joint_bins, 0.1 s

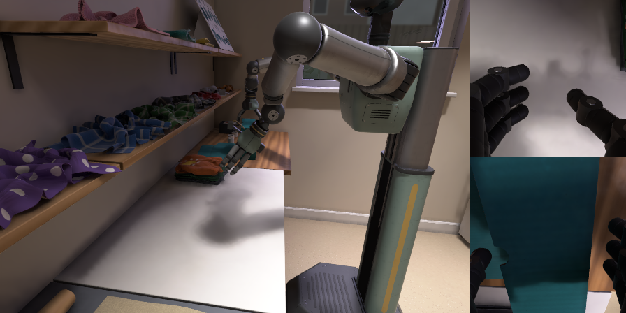R joints 119 58 -134 85 -72 16 -75, 541 -479 935, 1 0 -100, -99 -15 -1, 116, tips 0 -67 145, 23 66 147, 0 66 146, -23 66 147. L joints 111 42 -125 132 -61 -38 -96, 525 191 931, 59 0 -81, 1 -100 1, 38, tips 0 29 145, 23 -26 147, 0 -27 147, -23 -27 147. Torso joints 724. Base. Camera 358 1086 1268, 16 -93 -32, -98 -17 2

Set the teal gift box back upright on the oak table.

128 128 128 128 128 128 128 235 128 128 128 128 128 128 128 128 128 128 128 128 128 128 128 128 128 128 128 76 128 128 128 128 128 128 128 128 128 128 128 128 128 128 128 128
